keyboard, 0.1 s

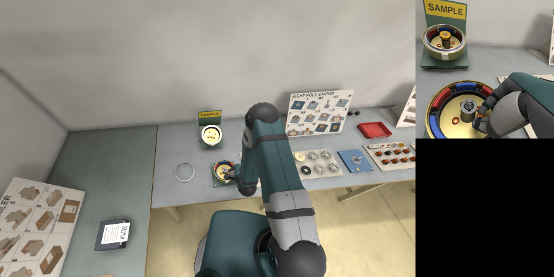R 121 896 388, -45 87 19, 48 5 88, 1, tips 15 35 124, 16 58 126, 6 44 68. Base. Head 14 55. Camera 1758, 0 82 57, 100 0 0

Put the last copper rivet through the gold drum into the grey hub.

> f1 x1
